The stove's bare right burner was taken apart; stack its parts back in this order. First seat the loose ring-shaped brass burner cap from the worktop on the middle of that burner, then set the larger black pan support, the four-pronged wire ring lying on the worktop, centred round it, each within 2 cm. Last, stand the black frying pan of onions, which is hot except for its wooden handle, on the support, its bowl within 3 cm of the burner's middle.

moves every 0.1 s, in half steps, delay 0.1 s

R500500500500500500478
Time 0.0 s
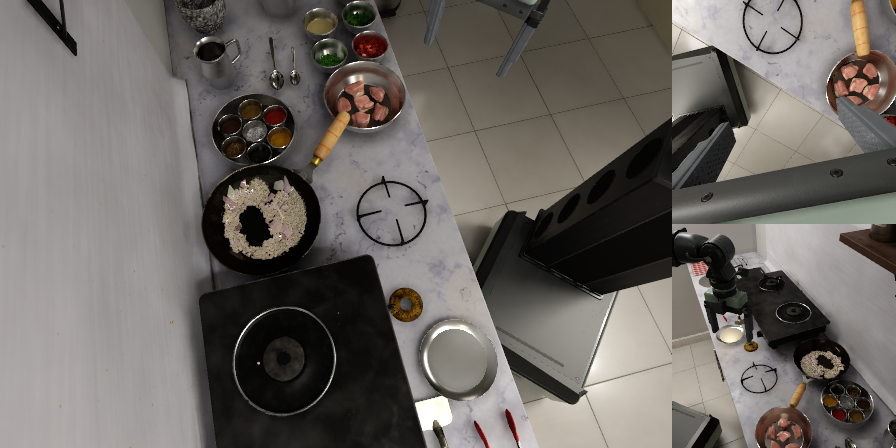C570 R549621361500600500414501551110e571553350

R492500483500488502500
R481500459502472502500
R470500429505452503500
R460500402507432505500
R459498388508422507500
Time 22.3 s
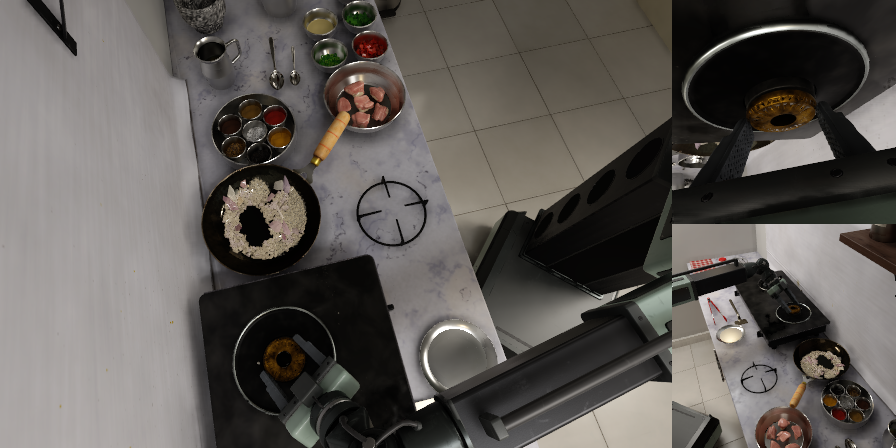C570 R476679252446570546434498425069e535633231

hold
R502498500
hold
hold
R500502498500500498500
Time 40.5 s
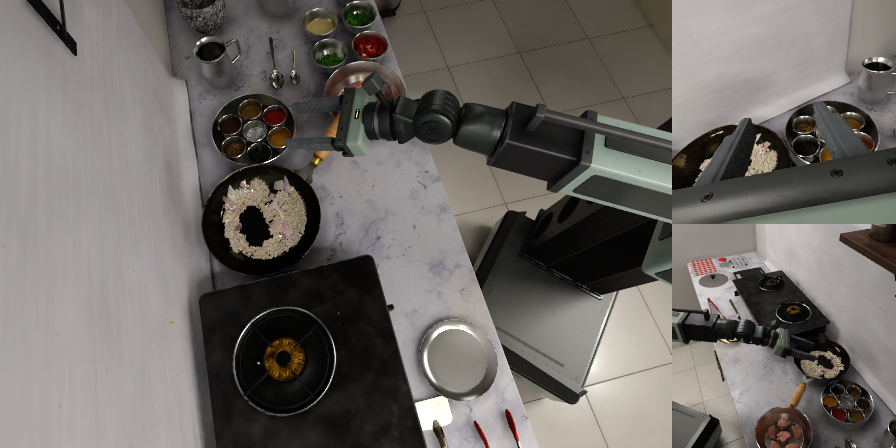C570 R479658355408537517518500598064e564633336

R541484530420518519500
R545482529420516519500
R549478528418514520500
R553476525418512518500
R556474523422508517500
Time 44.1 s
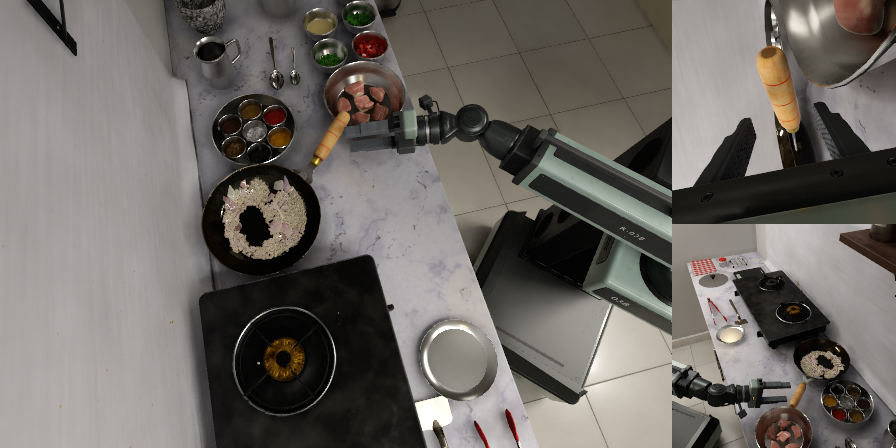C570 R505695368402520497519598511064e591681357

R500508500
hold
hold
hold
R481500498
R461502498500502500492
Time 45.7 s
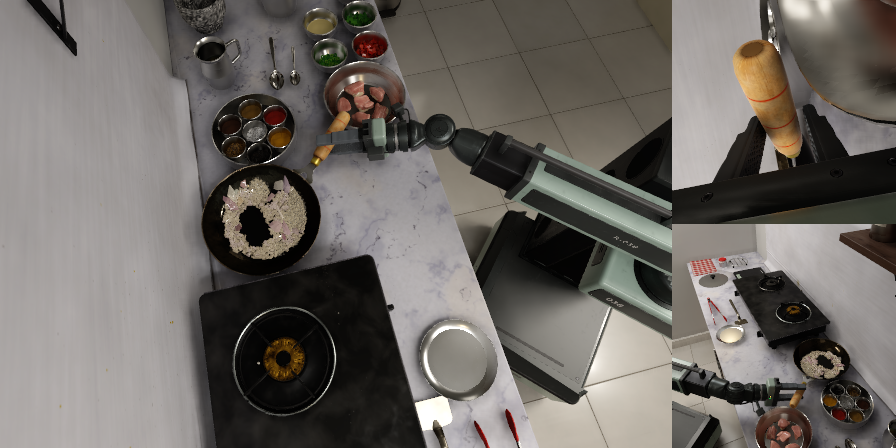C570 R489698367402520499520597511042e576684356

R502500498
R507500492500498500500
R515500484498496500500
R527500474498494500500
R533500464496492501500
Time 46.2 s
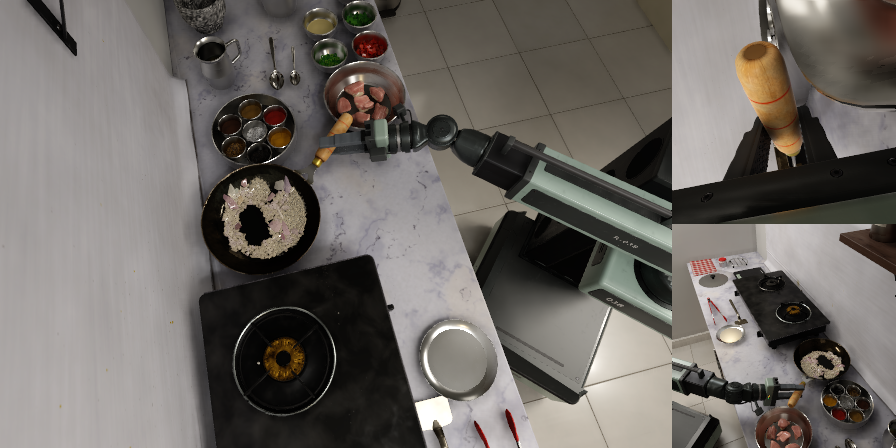C570 R491698366402520498520597511030e578684355

R538500457496490501500
R539500453496488501500
R536500451498488500500
R530500457498490500500
R518500470
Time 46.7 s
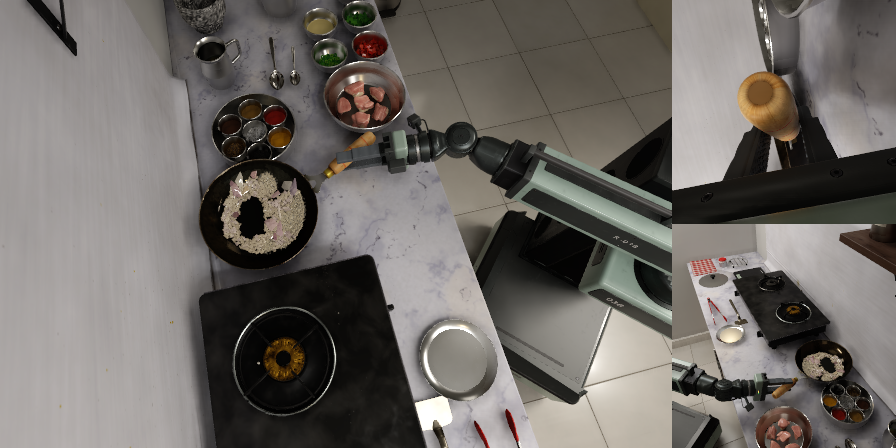C570 R501698355403520490519598508031e588684350

R506500489500496500500
R500500498500498500500
hold
hold
R502500491500496500500
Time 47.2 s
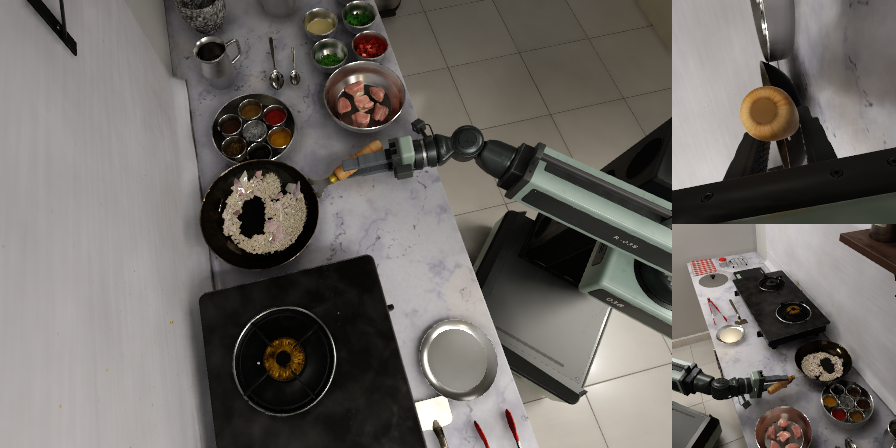C570 R503698351403520486519598508031e590684349

R507500484500490500500
R510500479500486500500
R512498479500486502500
R508498482502488502500
R505498487502492502525
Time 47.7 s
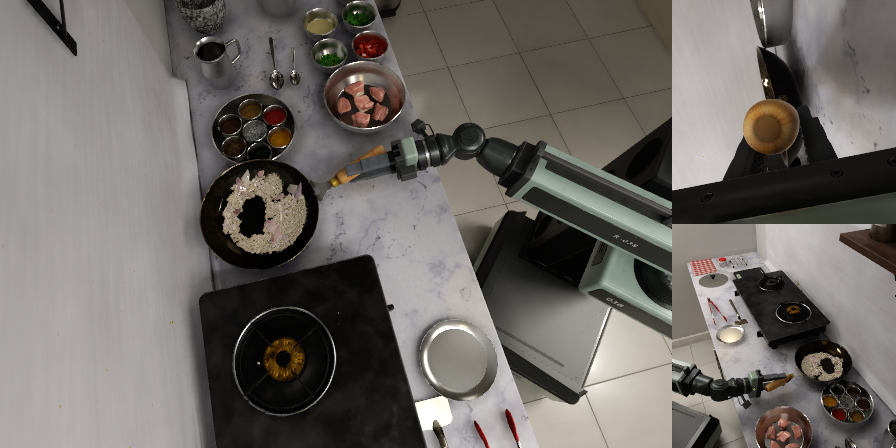C570 R506698348404520479518598509031e591684350

hold
R499500496500498500500
R500500498
hold
hold
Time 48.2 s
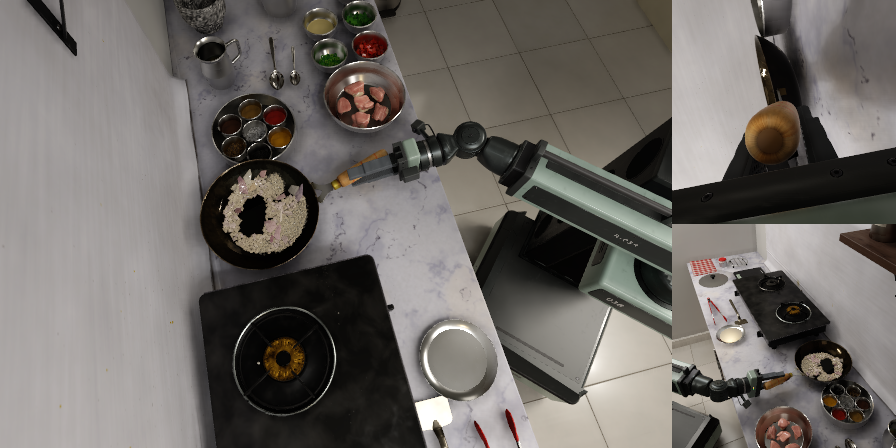C570 R506698346405520475518598510045e591684350

R500498500502498502500
R500500500504492501500
R498500502509484502500
R498502500511478504500
R500502500513474503500
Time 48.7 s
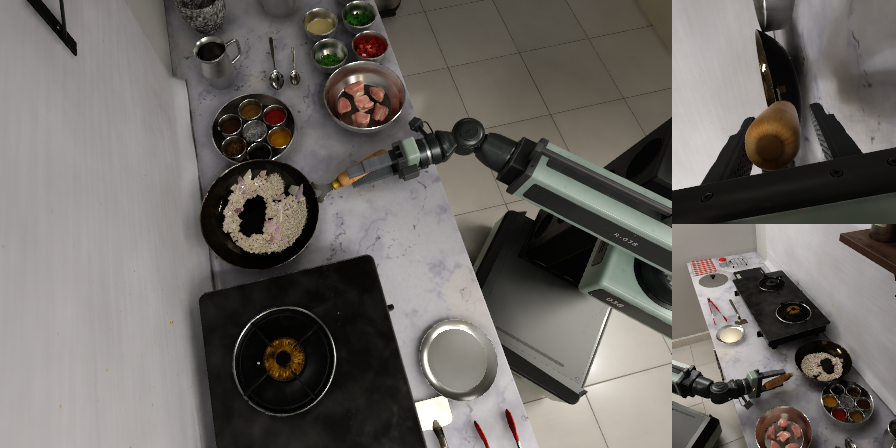C570 R506698346407520470516598514056e590684353

R500500500513472505500
R500500500514472507500
R500502500511478506500
R500502500509484504500
R500500498505490503500
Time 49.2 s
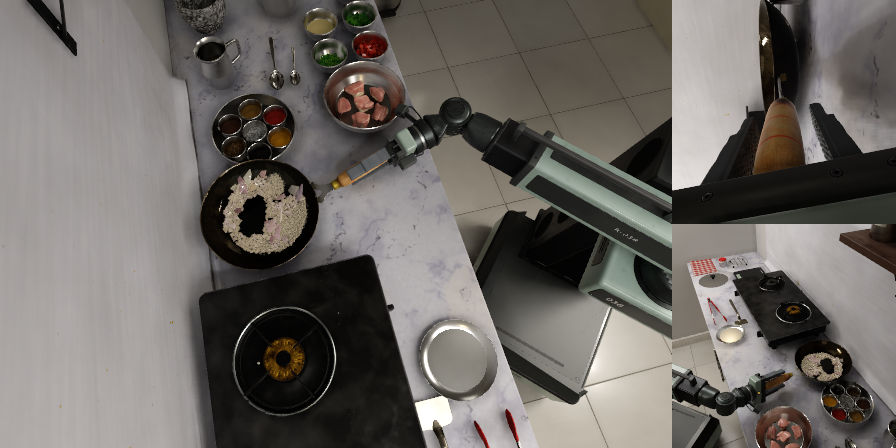C570 R506698346415520451506596529056e584684365

R500500500
hold
hold
R496500499500500500488
R493500497500500500460
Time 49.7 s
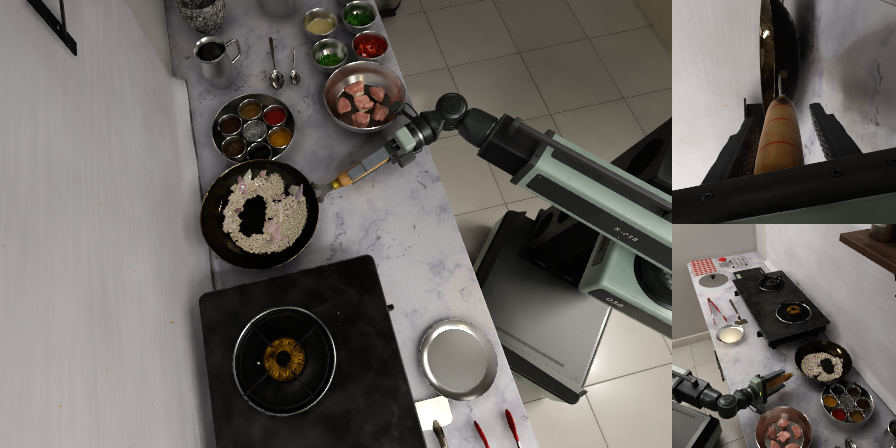C570 R506698346417520448503595531056e582684367

R495500497500500500460
R498500498500500500460
R500500500500500500460
R500500500500500500490
R500500500500500500490
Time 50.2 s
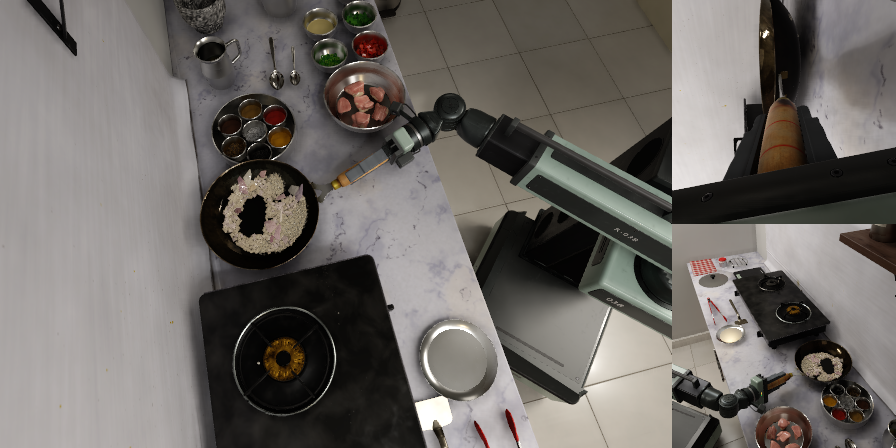C570 R505698346417520448504595531030e581684367

R500498500500500500490
hold
hold
hold
hold
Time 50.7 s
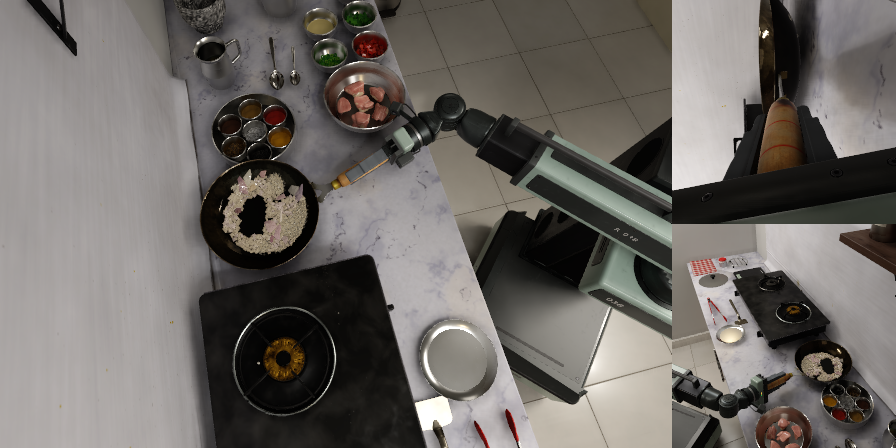C570 R505698346417520448504595531031e581684367

hold
hold
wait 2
R500494500
R500480500e500482500
R500462500e500466500
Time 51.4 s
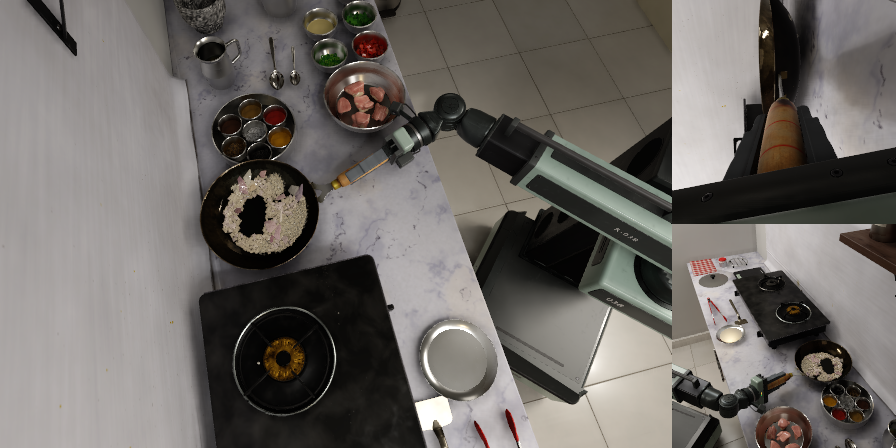C570 R505698346417521448504595531031e581684367

R500446500e502456502
R502438500e504458501
R502440500e504468501
R500450498
R500456498492500520500
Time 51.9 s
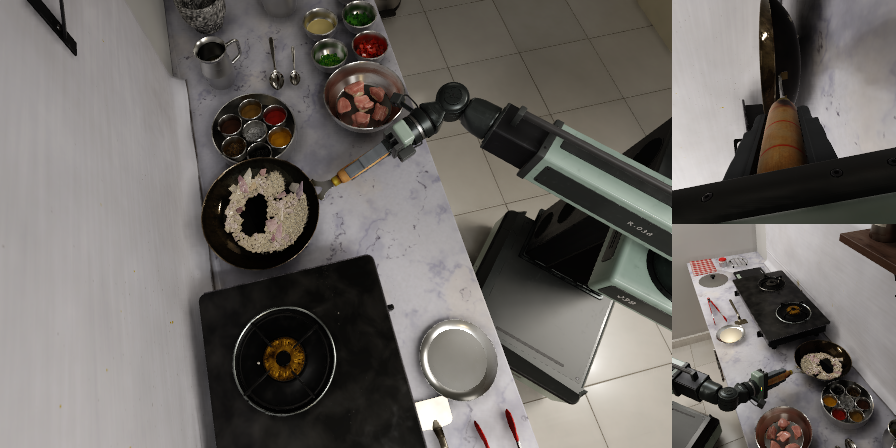C570 R506692346418527449510594534031e581674366

R500464500492500518500e507502503
R502466500e504496501
Re502494502
R500468498493500516500
R500466500492500520500e502492502
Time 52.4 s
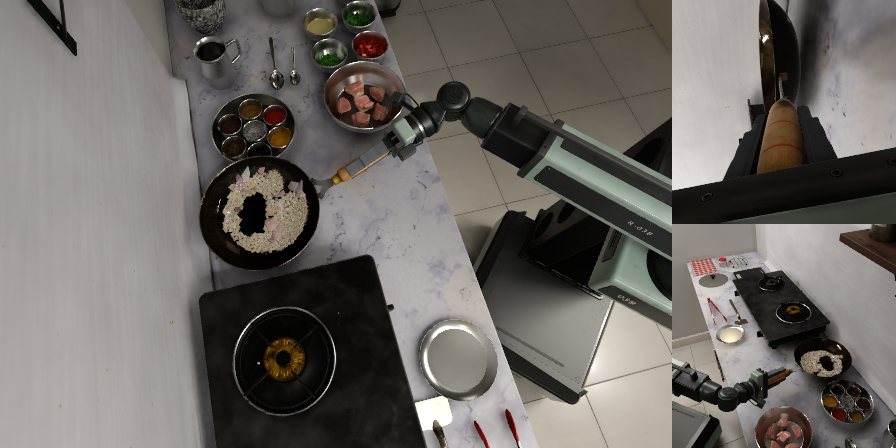C570 R506691346418525449508594533031e581675367

R500466500e502490502
R502462498e500480500
R500450498e500474502
R500436498e501468504
R500434500491500516500e500464502
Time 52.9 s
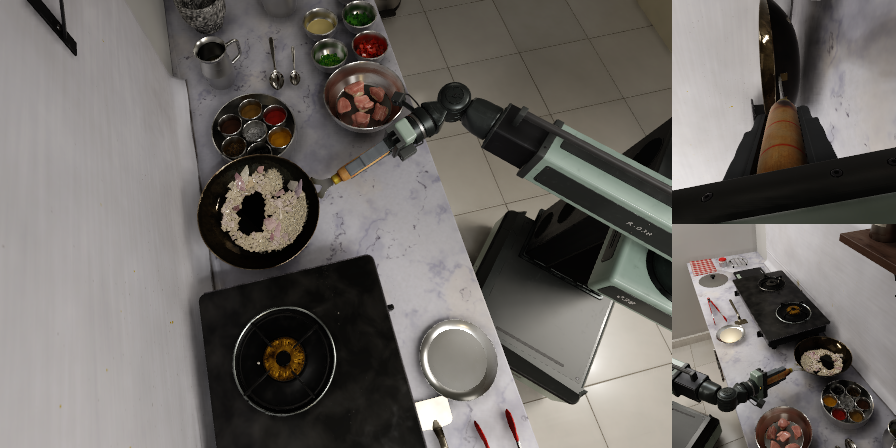C570 R505690346417522449506595532031e581674366

R502440500493500516500e502468502
R502446500e500470502
R502446498e500468502
R500446498e498468500
R500444498493500516500e498468502
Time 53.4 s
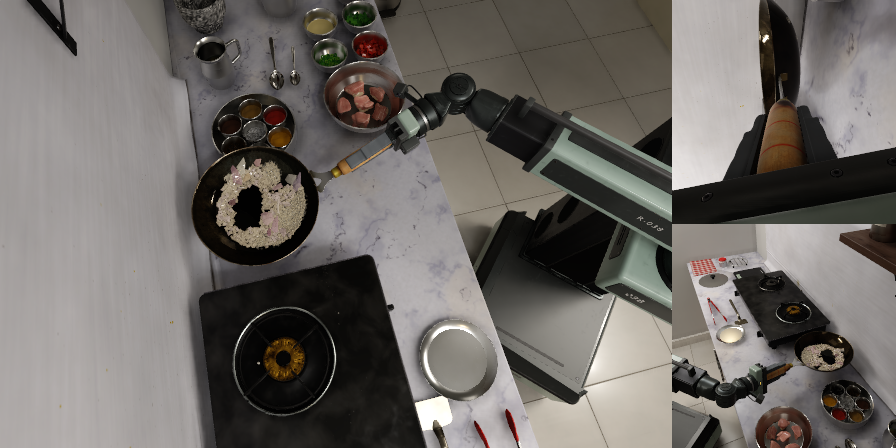C570 R506682346417521448505595532031e582668367

R500448500e500470502
R502450500e500472502
R502452500e498472502
R500450498e498472502
R500450498e498472502
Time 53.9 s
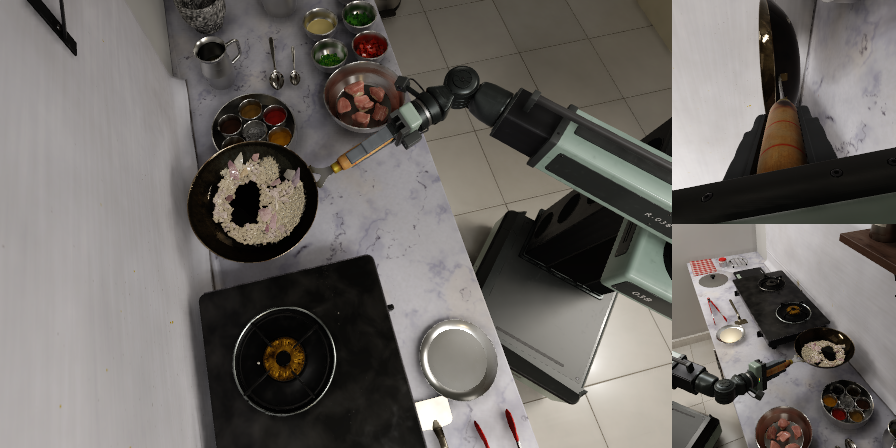C570 R506677346417521449504595531031e582663367

R500452498e498472502
R502454500e498472502
R502454500e498474502
R500452500e498474502
R500450498e498472502
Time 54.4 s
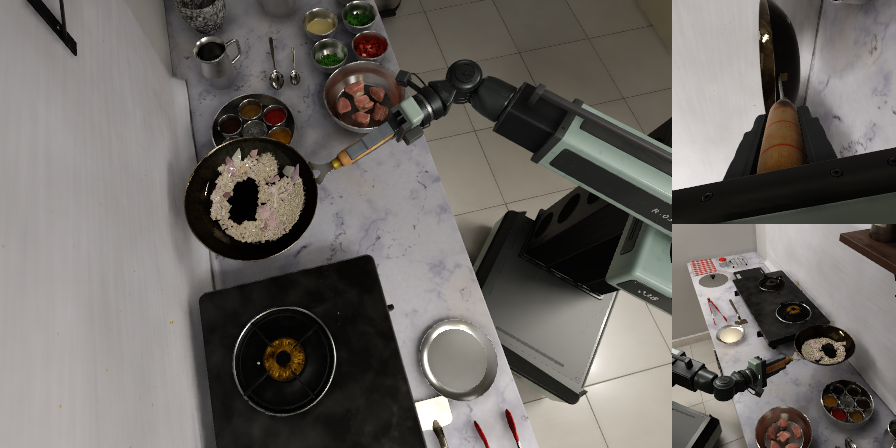C570 R506673346417521449504595531031e582659367

R500450498e498472502
R502452498e498472502
R502450500e498472502
R502448500e498470502
R500448500e498470502
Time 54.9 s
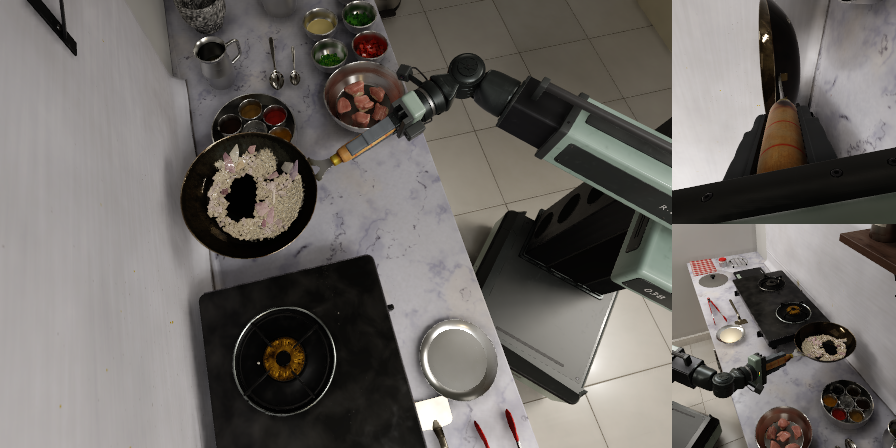C570 R505668346417521449504595531031e582654367

R500450498e498472502
R500450498e498472502
R502450498e498470502
R502450500e498470502
R500450500e498472502
